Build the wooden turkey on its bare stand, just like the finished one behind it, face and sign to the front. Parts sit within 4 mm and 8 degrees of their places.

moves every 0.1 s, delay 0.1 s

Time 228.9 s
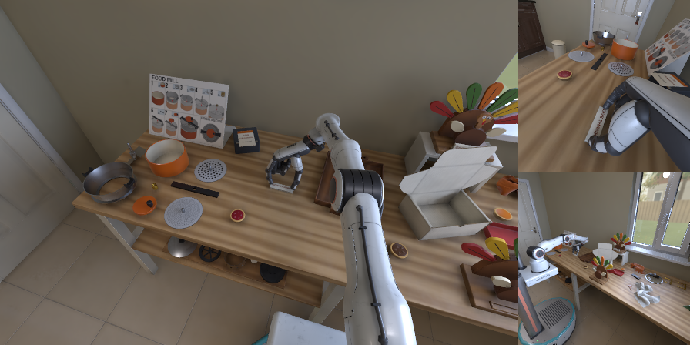C546 R521687414489592461404500528048t523517677i521612675m509561601r486557590l470556581e553605335

R501499498m500500496r500500496
R501493498m500500496r500501496l500501497
R501484498m500500496r499501496l500501497
R500473499
R500466499i503473493m500500496r499501496l500501497
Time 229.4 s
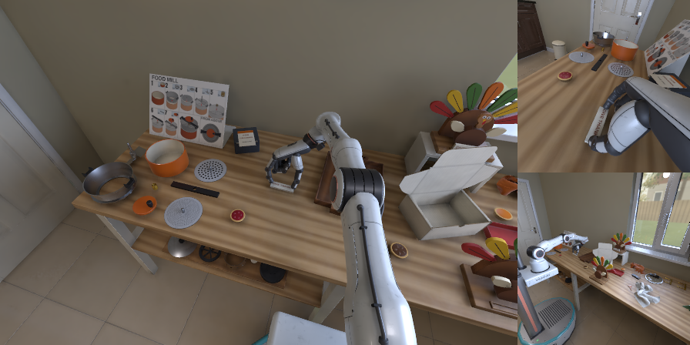C546 R521683414489591461404500528049t523516677i521612673m509561594r486558584l470558576e553601334

R501459499
R501456499m500501497r500502498l500501497
R501461498
R500470498m500502498r500502499
R500484498
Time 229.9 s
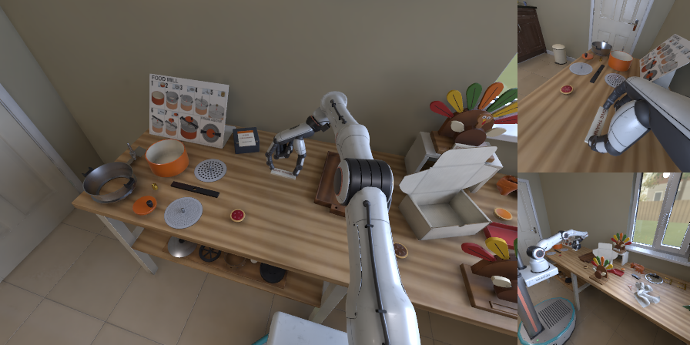C546 R522663414489592462404500528050t523516677i521612673m509562590r486559580l469559572e552593332

R500494498
hold
hold
R501499498 B500499500
B498494500
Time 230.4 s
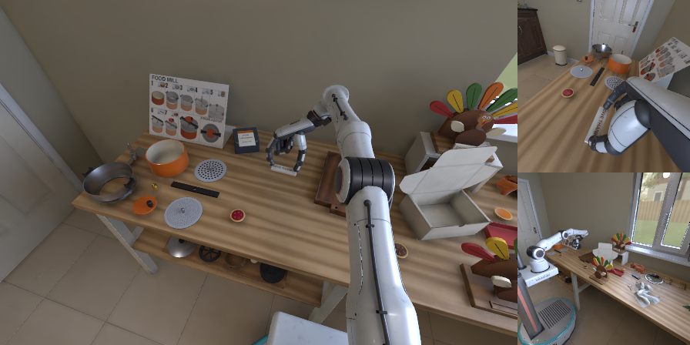C546 R521660414489591461404500528050t523516677i521612673m509564589r486560580l469559572e552593332

B494483500
B489470500
B486459499
B483451499
B481444499
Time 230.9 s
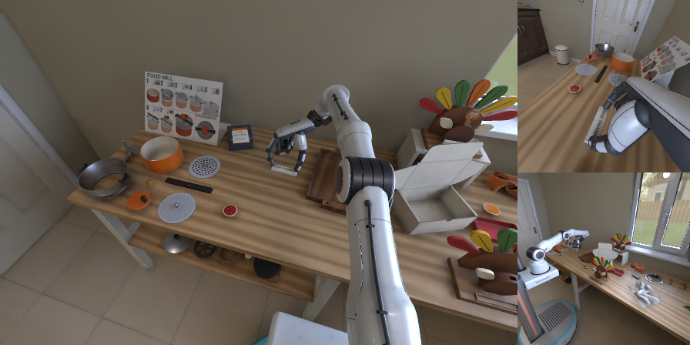C546 R522660414489591461404500528050t523516677i521612673m509564589r486560580l469559572e556593330

B480441499
B479440499
B480442499
B481446499
B484453499
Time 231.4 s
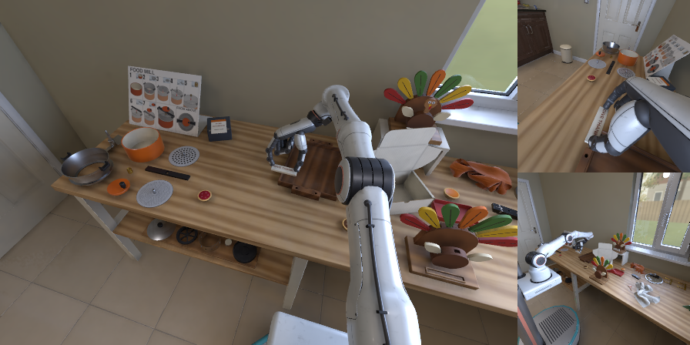C546 R521660414489591461404500528050t523516677i521612673m509564589r486560580l469559572e555593330

B487462499
B491473500
B495485500
hold
hold
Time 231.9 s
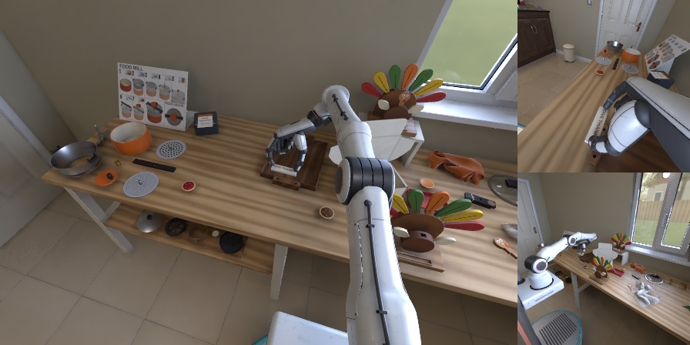C546 R521660414488591461404500528050t523516677i521612673m509564589r486560580l469559572e552593332

hold
hold
hold
R512494497504498501500
R525489496509496501500
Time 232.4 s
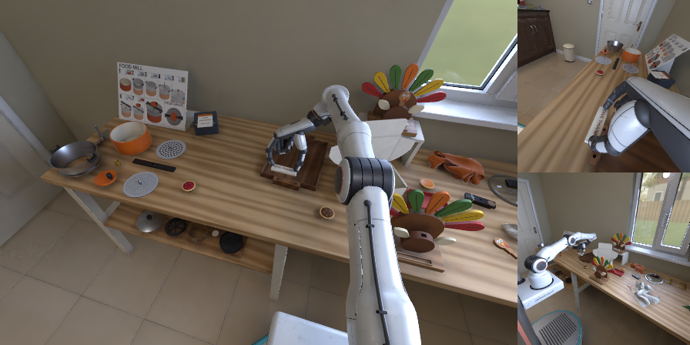C546 R522660414489592462404500528050t523517677i521612673m509564589r486560580l469559572e553592331

R537484494513495501500
R542482492515494501500
R544481489516494501500
R543480487517494501500
R543479485517494500500
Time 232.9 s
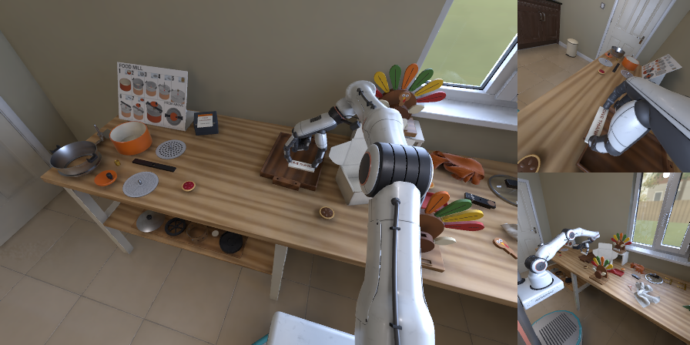C546 R542652412489598486402492517050t523516677i521612673m509564589r486560580l469559572e561572320

R542479482517494499500
R540480479518495498500
R538480476518495498500
R536479473517495497500
R534479470517496497500
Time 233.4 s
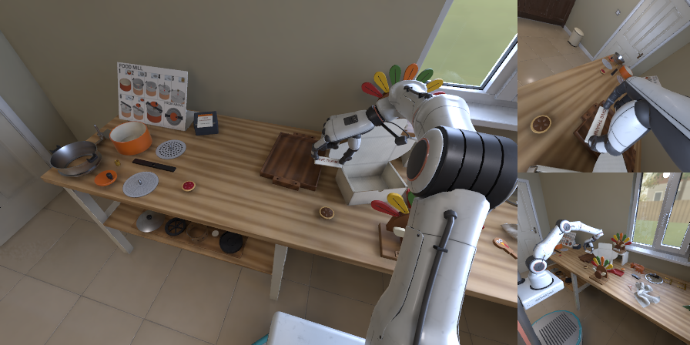C546 R564642404491598519401490504050t523516677i521612673m509564589r486560580l469559572e566553301

R531479467517497496500
R529479464517497496500
R528479459517498495500
R526480456517499494500
R523481454515499493500
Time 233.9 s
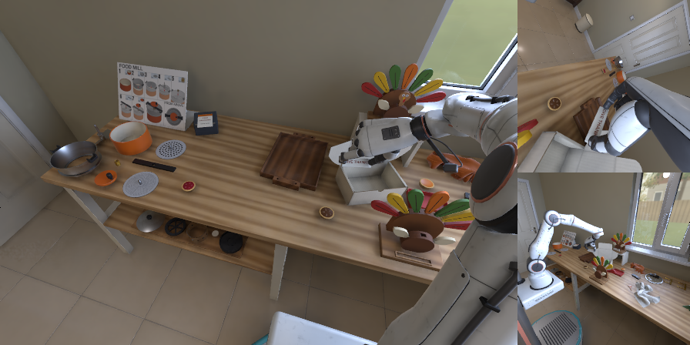C546 R581630386497586551400498497050t523516677i521612673m509564589r486560580l469559572e562538275

R521483451514500493500
R519486449513501493500
R518491449511502492500
R518499449509503493500
R519507451507503494500
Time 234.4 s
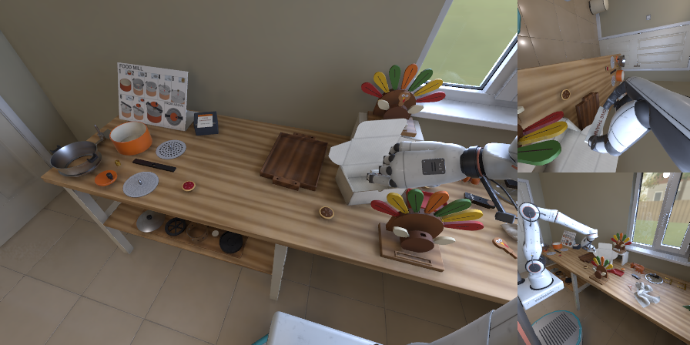C546 R593622361509569572401512501050t523516677i521612673m509564589r486560580l469559572e548532252

R520518456503504496500
R522527461501506499500
R523535467499507501500
R523539472497507503500
R522542477496507504500
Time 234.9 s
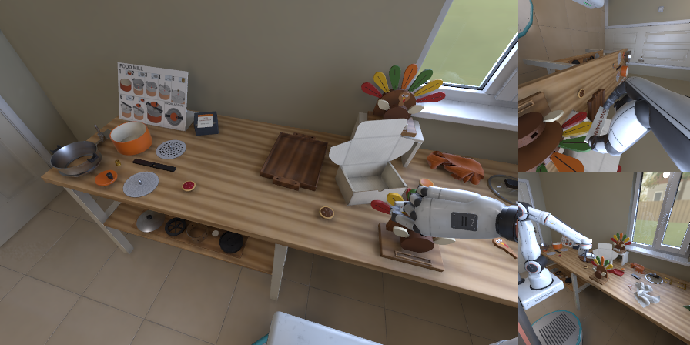C546 R605635339518564575402514511050t523516677i521612673m509564589r486560580l469559572e550532251

R522545480496506504500
R523546485496506504500
R523547489496506504500
R522547493496505504500
R520544496497504503500
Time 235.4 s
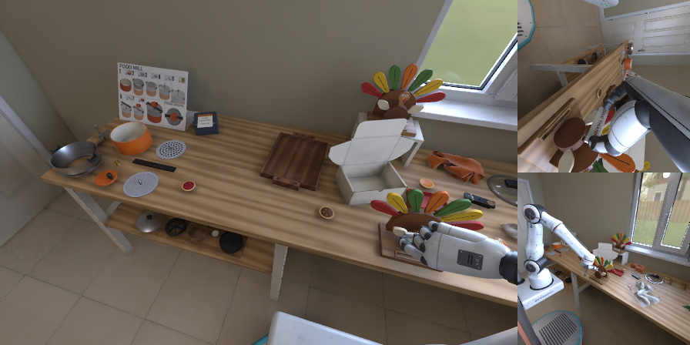C546 R617660330520569570402507521050t523516677i521612673m509564589r486560580l469559572e572537258

R514537499497503502500
R508529500
R504516501
R501504500499501500500t502532495i503474494r499501499
R499499500
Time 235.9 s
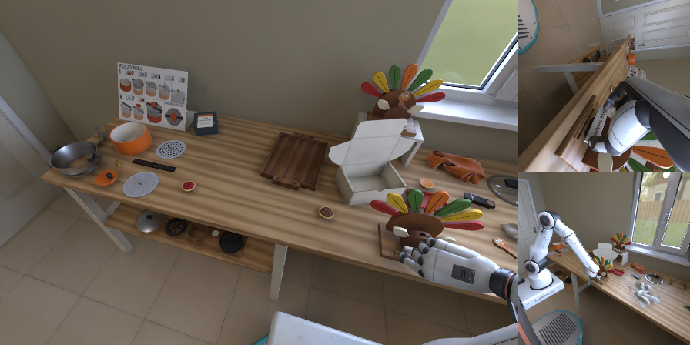C546 R623675330520571567403505523050t523516677i521612673m509564589r486560580l469559572e584542262

hold
hold
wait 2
R499500501
hold
R499499501
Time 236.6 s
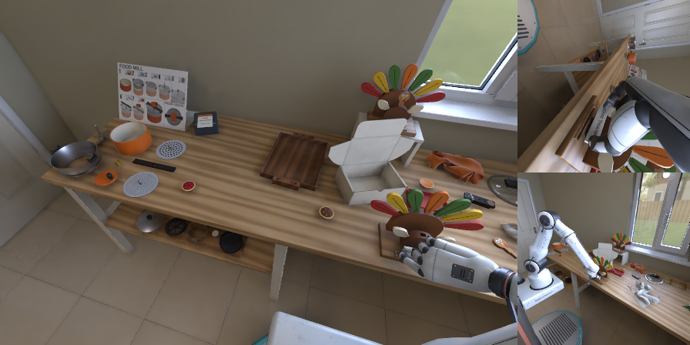C546 R623675330520572567403505524050t523517677i522612673m509564589r485561579l469559572e584542262

hold
hold
R499504501500501499500
R499508503500501498500
R499509503500500497500
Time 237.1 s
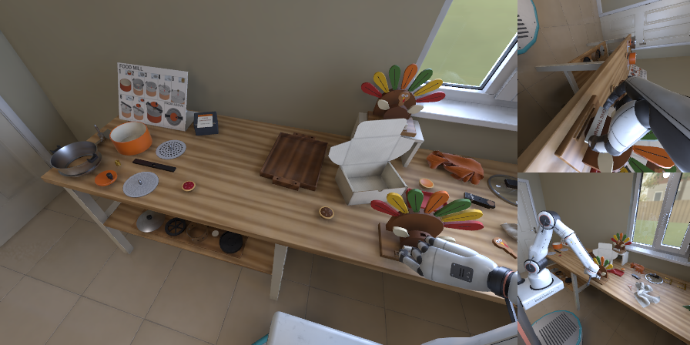C546 R622676331521572566403505525050t523517677i522612673m509564589r485561579l469559572e584543263

R499508503499500497500
R499505502
R500503501
R500502501
R500502502
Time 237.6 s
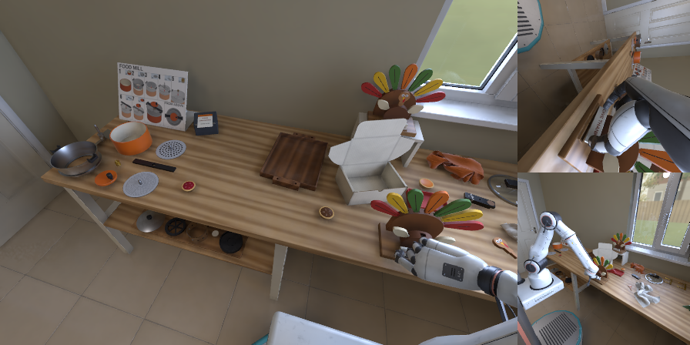C546 R623680332523572566403509525050t523517677i522612673m509564589r485561579l469559572e585543264

R499501503
R498501503
R497501502
R497501502501500500500
R498501501503501500500
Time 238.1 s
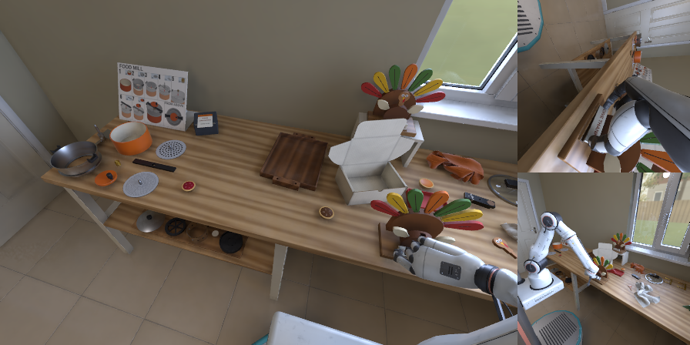C546 R622681333524571566404509525050t523516677i522612673m509564589r485561579l469559572e585544265

R499503499504501500500
R499504497507500500500
R499505496509500500500
R499506496511500500500
R499507496512500500500
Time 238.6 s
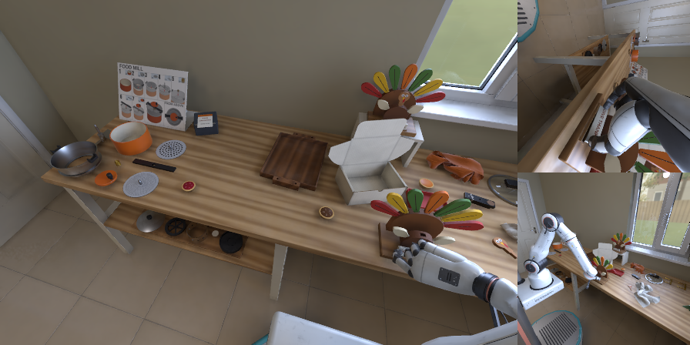C546 R622681333525563573404507527050t522516677i521612673m509564589r485561579l469559572e591546263

R499506496512500499500
R498505496511500498500
R498506496510499498500
R499506496509499498500
R499505497507500498500
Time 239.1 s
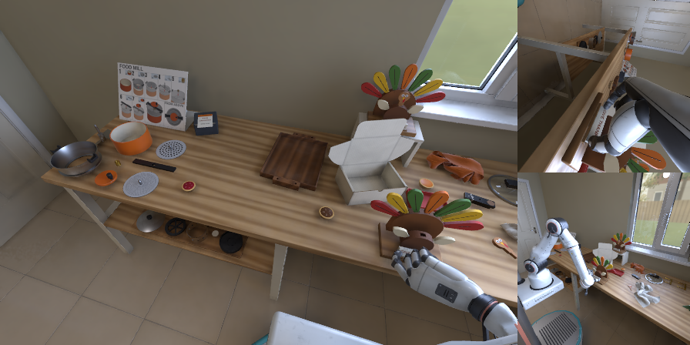C546 R622683331527546585404503528050t522516677i521612673m509564589r485561579l469559572e600553261

R499503498505500498500
hold
R499502499
hold
hold
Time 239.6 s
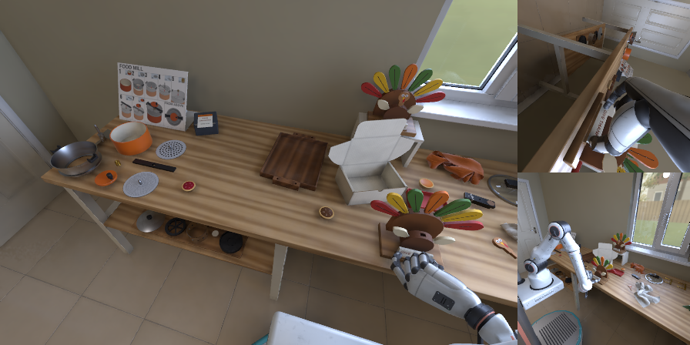C546 R622684331528540587404504529050t521517677i521612673m509564589r485561579l469559572e603555260

Rt503524497i502480497
Rt501508499i501493499
Rt500499500i500501501
Rt500498500i500502503
Rt500497500i500503504
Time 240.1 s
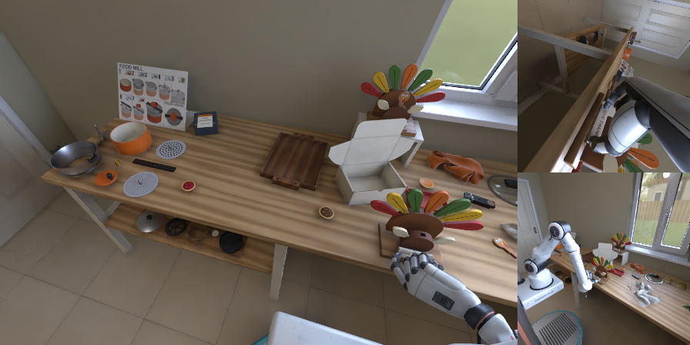C546 R622684330528540587404504529051t521516676i521613675m509564589r485561579l469559572e603555260

Rt500497500i500503503
Rt500494500i500507502m500499503r500499502l500499502
Rt500491500i500510501m500499508r501496504
Ri500509501m500497510r500497509l501497507
Rt500494500i500503500m500498510r500499506l501498504
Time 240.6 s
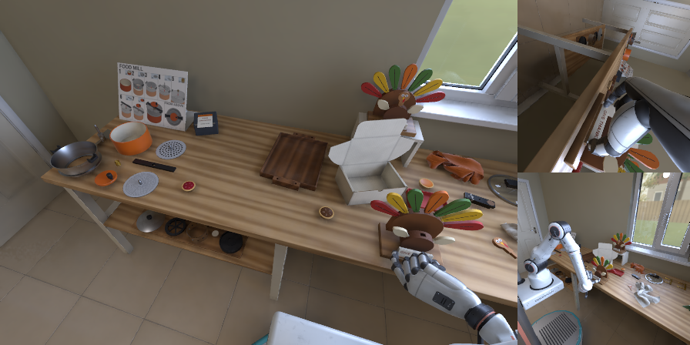C546 R622684330528540587404503529065t521507677i521624678m509562596r486557584l469558575e603555260

Rt500499500i500499500m500500508r500500504l501498508
R499499499t500504500m499501506r500500503
R499499498i500498500l501499506
R499499497r500500503
R499498498m500500501r500500503
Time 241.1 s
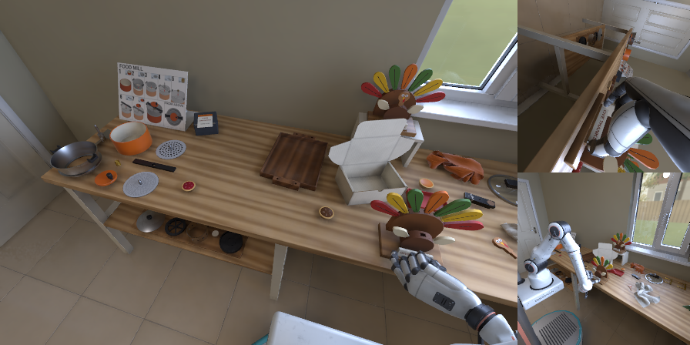C546 R622684330528540587404503529062t521509676i521623678m508562605r486557590l470555584e603555260

R498498498r500500503
Rr500500503
hold
Rr500500501
hold
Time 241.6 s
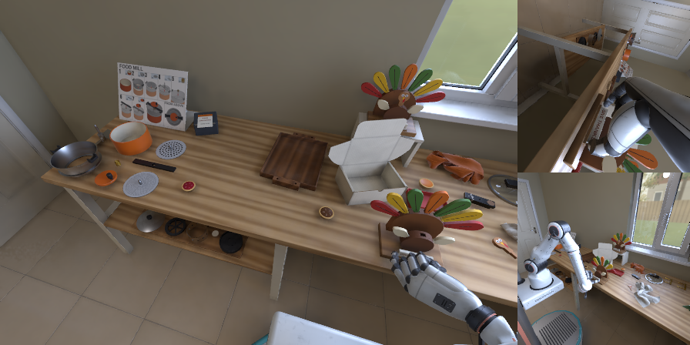C546 R621684329527540587404503529061t521510676i521622678m508562606r486557594l470555585e602555259

hold
R498497493
R496495486
R494490480
R492485477
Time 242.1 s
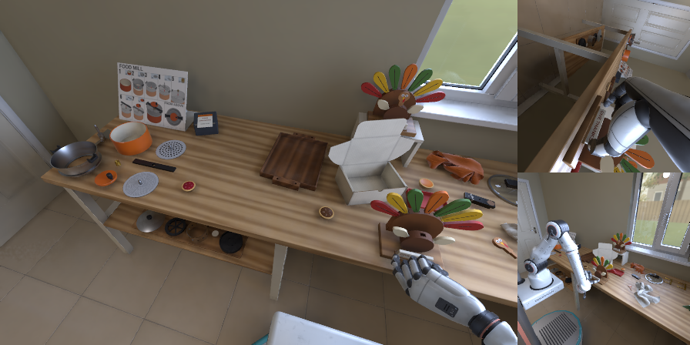C546 R620681324527540587404503528061t521510676i521622678m508562606r486557594l470555585e601553256

R492480474
R492478474500499501500t500502500i500499500
R493480477t500505500i500497500m500500499r500500499
R494484483500500500500t500502500i500499500m500501500r499500500
R496491491t500505500i500496500m500500499r500500499
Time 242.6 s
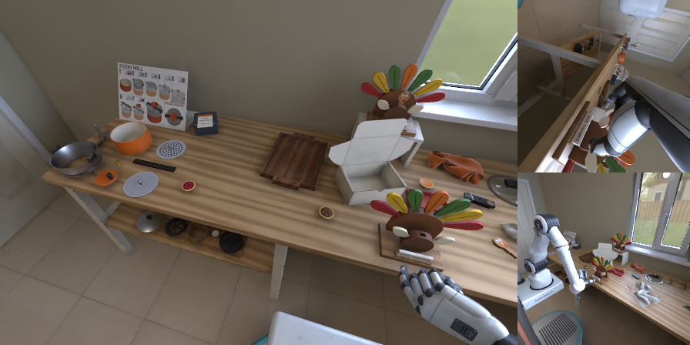C546 R616671311527540587404503528057t521513677i521621678m508562605r486557593l470555585e591545248

Rt500499500i500501500m500500501r500500501
Ri500501500
hold
hold
B503494500
B507483500
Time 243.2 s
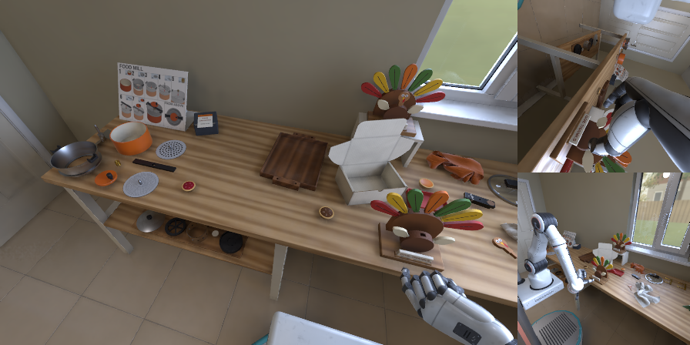C546 R616671311527540588404503528058t521512676i521621678m508562606r486557594l470555585e591545248

B512469500
B516458500
B520450499
B522445499
B523442500
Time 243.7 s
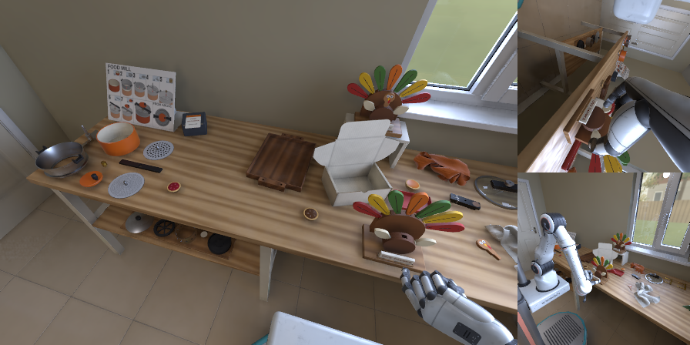C546 R616671311527540587404503529058t521512676i521621678m508562606r486557594l470555585e594545248

B523442500
B522445499
B520451499
B516460500
R498499500 B512470500
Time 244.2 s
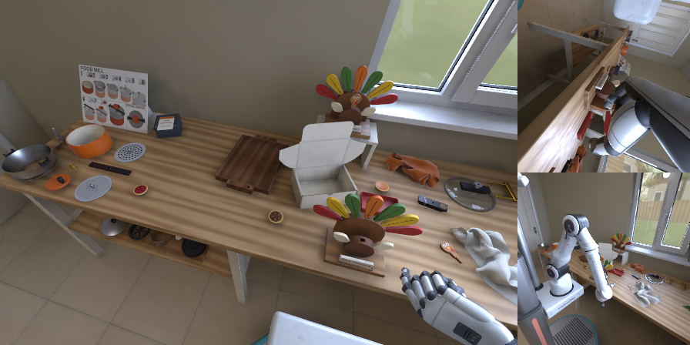C546 R616671311527540588404503528058t521512676i521621678m508562606r486557594l470555585e591545248

B507482500
hold
hold
hold
hold
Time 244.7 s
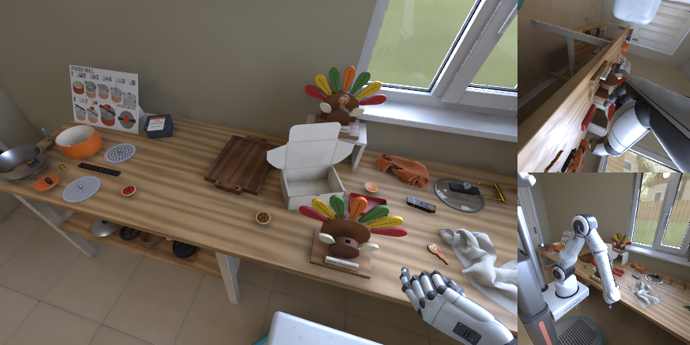C546 R616671311527540588404503528058t521512676i521621678m508562606r486557594l470555585e590545248

hold
hold
hold
R503501503497503502500
R508502507495506503500
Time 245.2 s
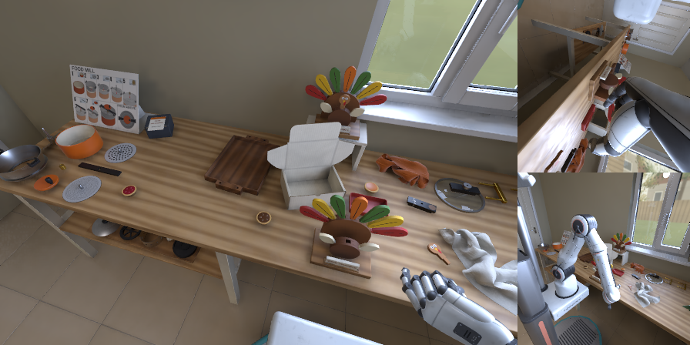C546 R616671311527541587404503529058t521512676i521621678m508562606r486557594l470555585e590544248

R512503511493509505500
R514504512491512506500
R515503513490513506500
R515503513490513507500
R516502513490514507500
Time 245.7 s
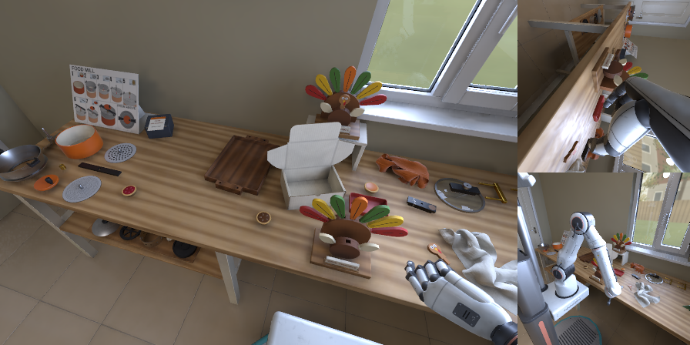C546 R624674317538557573412499547058t521512676i521621678m508562606r486557594l470555585e584541253

R515501513491514506500
R515500514492515506500
R516501515492515507500
R517500517492515507500
R518499519493515507500
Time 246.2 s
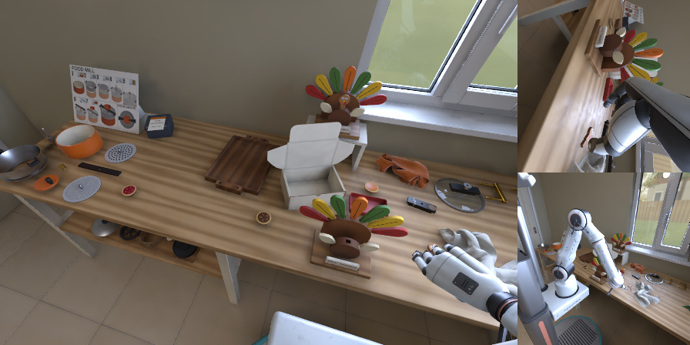C546 R634676323546573550428498569058t521512676i521621678m508562606r486557594l470555585e577538257

R519499521494515507500
R521501523495515507500
R523503525496515506500
R522504525496514506500
R519504521498512505500
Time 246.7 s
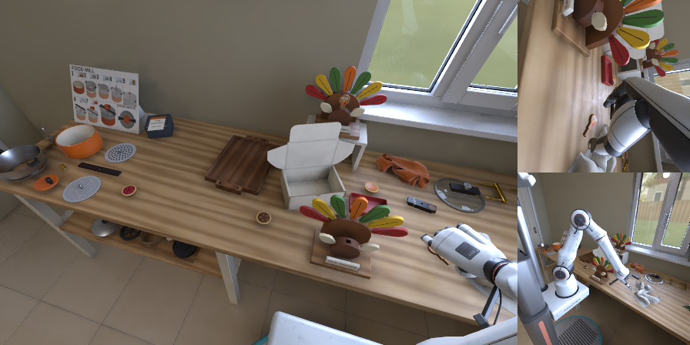C546 R645677335547584528451498587058t521512676i521621678m508562606r486557594l470555585e578540264

R515503516499509503500
R508501508500505501500
R502499503
hold
hold
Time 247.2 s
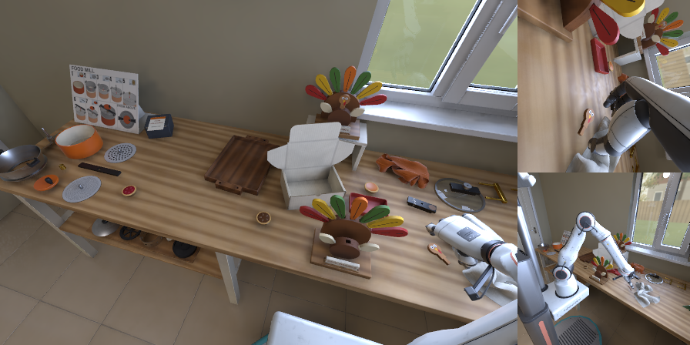C546 R650679340545587521461498592058t521512676i521621678m508562606r486557594l470555585e580542267

R500500499500500500500
hold
R500504499
R500512500
R501517500
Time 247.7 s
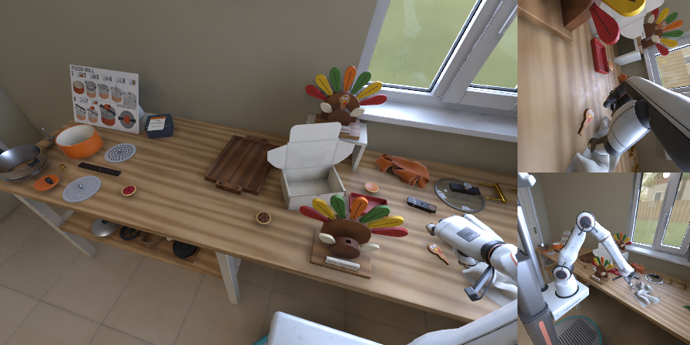C546 R650680340545587521461498592058t521512676i521621678m508562606r486557594l470555585e582543268

R500517500500501500500
R500513499
R499510499
R499507499
R499506500
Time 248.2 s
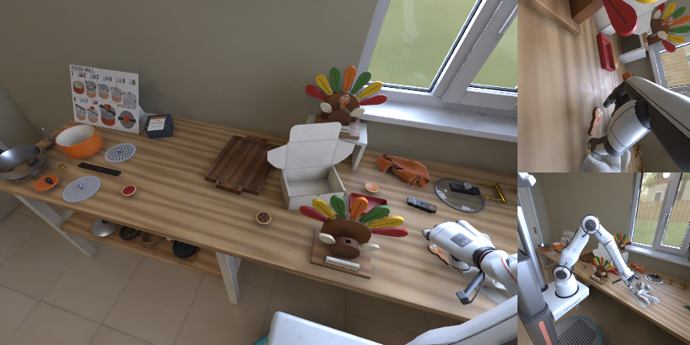C546 R651688340545587521462498592058t521512676i521621678m508562606r486557594l470555585e587546270

R500504500
hold
hold
Rt501503501i500498500
R500501500501501500500t501506500i500493499
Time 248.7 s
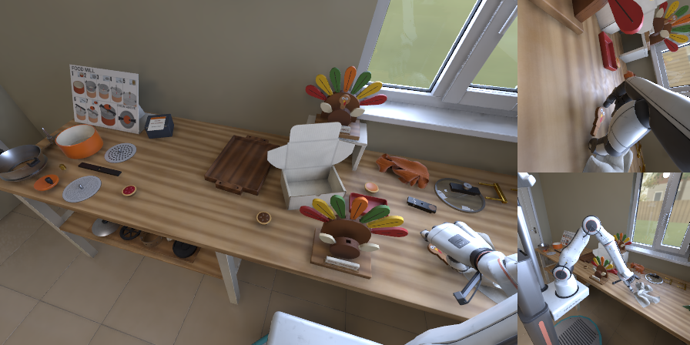C546 R651689340546587520462499592058t520512676i521621678m508562606r486557594l470555585e587546271

R500502500t501505500i500490496
R500503500i500495500
Rt502505500i500497497
R498503499
R491502497t502505500
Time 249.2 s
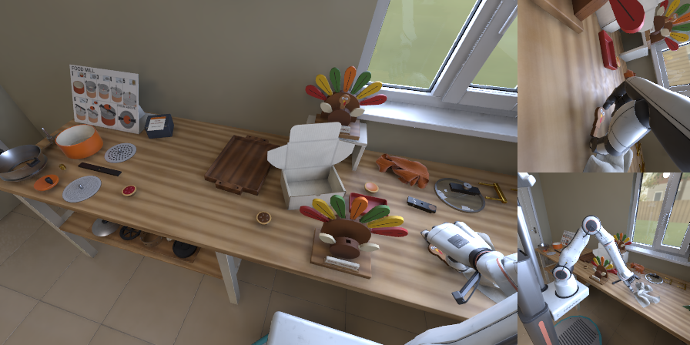C546 R651689340547586519463499593051t519515676i521612676m508562606r486557594l470555585e587546271

R484502494
R480501493t504505498
R479501492t505503501i501495500m500500499r500500499
R480501492t504506500i501491499m500500496r500500496l501501497
R483500493t503505501i501492499r500500497l501500497
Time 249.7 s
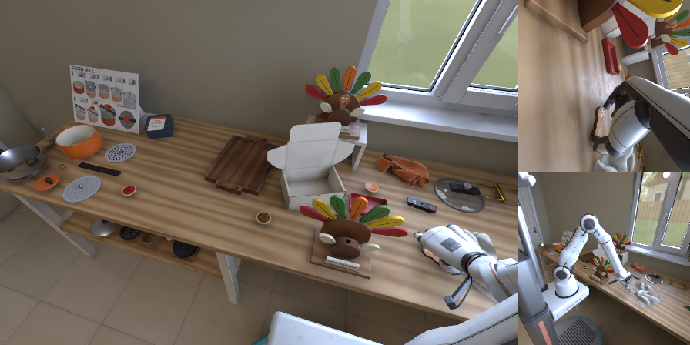C546 R643690337547586520463499593047t517518676i521611674m508562605r486557594l470555585e583543269

R489499496t501503500i500499500m500499500r500500501l500500499
R495497499t500500499i499503501m500500503l500499502
Rt499499499i499505503
Rt500497499i500504503
Rt501495500i500506503
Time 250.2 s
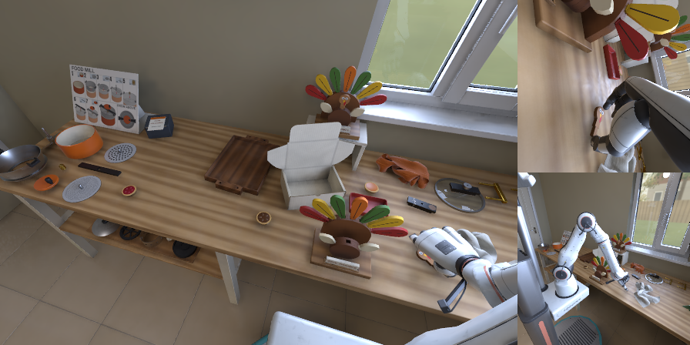C546 R639689336546586520463498593049t517518675i521613676m508562605r486557594l470555584e581542268

Rt503496501i501505502
Rt503498501i500504501
hold
R500498499
R500492499
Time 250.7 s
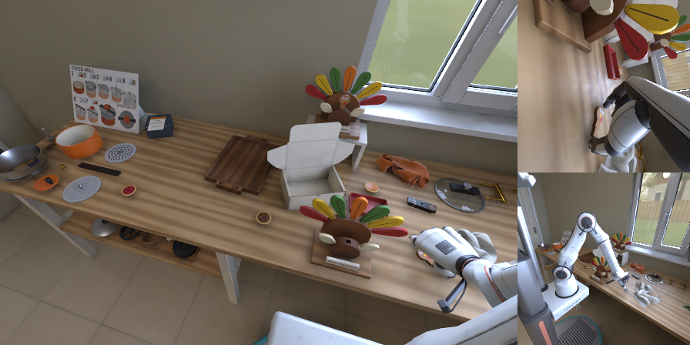C546 R639689336546587520463498593056t521514676i521619678m508562606r486557594l470555584e581542268

R500485500500499500500l500501501
R501480504500497501500
R503480509501494501500t501500501
R505484514501490502500
R506488518501485504500t500504501i500498500
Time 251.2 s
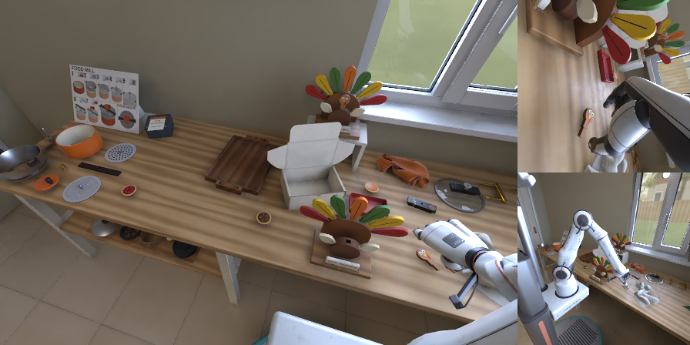C546 R640680339543587525454497589056t521513677i521619678m508562606r486557594l469556585e578540266

R505492518499483504500t500508498i500493497
R502496516498482505500t500511490i500489490
R500498513497482505500t501511485i501488484
R500500511496483505500t500507487i500495491
R499502509495484504500t500502493i501496491
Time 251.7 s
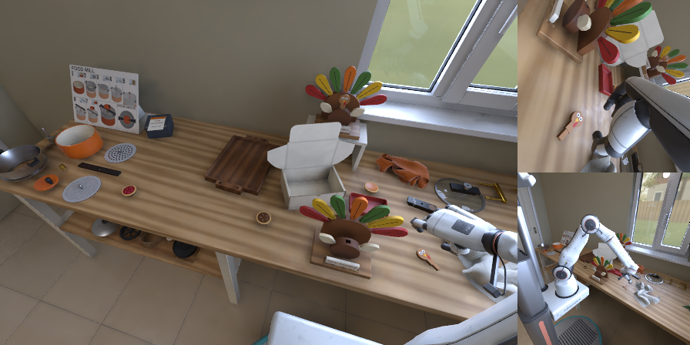C546 R640678348525591532428496570034t522528663i522605664m508562606r486557594l469556585e587547272

R498503508494483504500t501503493i500500501
R498503507493483504500i501498495
R499503505493484503500t501501497i501499496
R500503504493484503500t500500499i501498495
R500503503492484503500
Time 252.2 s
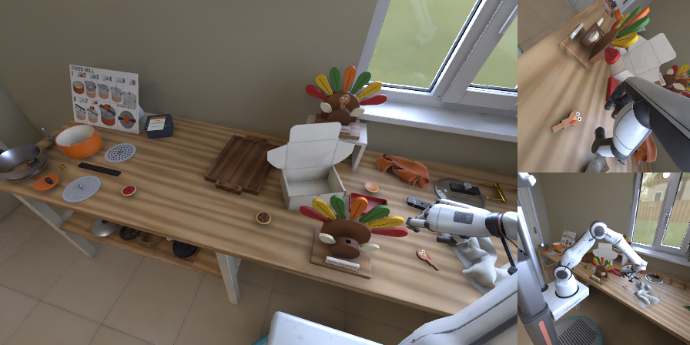C546 R639680351510596525410498544030t523531657i523602658m508562606r486557594l469556585e595556280

R500503503492484502500
R500502502492484501500
R501500501491485501500
R501498500491484501500
R502496499491484500500
